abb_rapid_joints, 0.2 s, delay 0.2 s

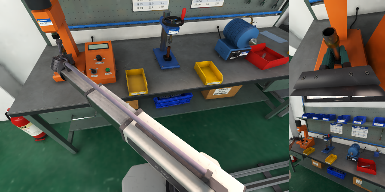R joints -39 186 186 -51 -36 -123, 820 508 119, 92 14 -37, 15 -99 0, 21. Torso joints 516. Base. Camera 31 156 593, 63 -11 -76, -18 -98 0
MoveAbsJ [-38.7,185.5,185.5,-51.4,-36.3,-122.9], vmax, fine, tool0;
g_MoveTo 20.6;
Set_torso [516.2];
Set_base [0.0,0.0,0.0];

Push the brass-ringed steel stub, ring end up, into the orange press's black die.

MoveAbsJ [-38.7,185.7,185.7,-51.5,-36.3,-122.8], vmax, fine, tool0;
g_MoveTo 0.0;
Set_torso [510.0];
Set_base [0.0,-0.1,0.0];
